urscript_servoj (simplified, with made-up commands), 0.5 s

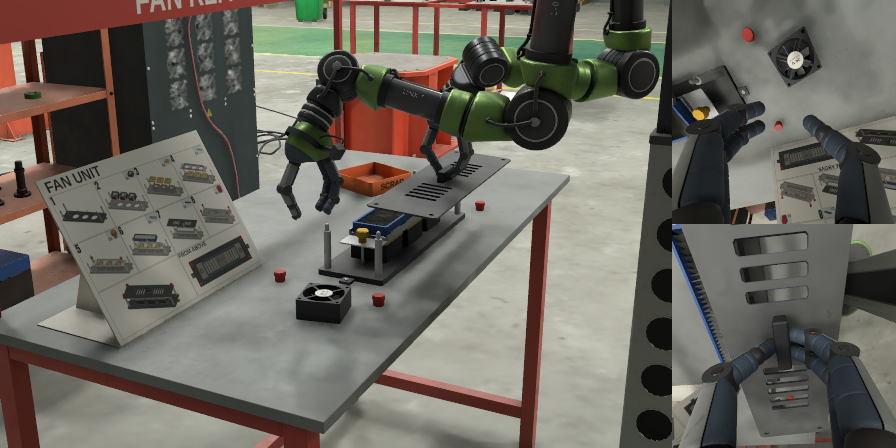R joints -50 -13 117 -31 -77 -130, 341 5 176, 1 0 -100, -100 0 -1, 9, tips 0 -15 144, 12 11 146, -12 12 146. L joints 9 -2 107 -33 -81 -126, 469 346 178, 0 0 -100, 42 91 0, 41, tips 0 30 145, 12 -29 147, -12 -28 146. Torso joints 836. Base. Camera -259 1625 647, 44 -84 -32, -89 -46 -1
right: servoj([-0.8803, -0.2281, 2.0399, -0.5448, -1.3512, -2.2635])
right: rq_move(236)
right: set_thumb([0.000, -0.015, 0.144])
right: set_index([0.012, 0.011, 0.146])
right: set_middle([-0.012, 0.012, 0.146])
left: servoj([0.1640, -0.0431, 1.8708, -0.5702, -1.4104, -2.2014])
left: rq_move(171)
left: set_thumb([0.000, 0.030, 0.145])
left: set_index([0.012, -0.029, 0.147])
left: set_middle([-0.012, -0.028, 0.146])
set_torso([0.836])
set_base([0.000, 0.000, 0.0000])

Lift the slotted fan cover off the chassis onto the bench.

right: servoj([-1.0034, -0.2909, 1.7857, -0.6338, -1.1596, -1.9732])
right: rq_move(255)
right: set_thumb([0.000, 0.015, 0.126])
right: set_index([0.012, -0.016, 0.131])
right: set_middle([-0.012, -0.015, 0.132])
left: servoj([0.1635, -0.0415, 1.8676, -0.5709, -1.4092, -2.2001])
left: rq_move(170)
left: set_index([0.012, -0.030, 0.146])
left: set_middle([-0.012, -0.029, 0.146])
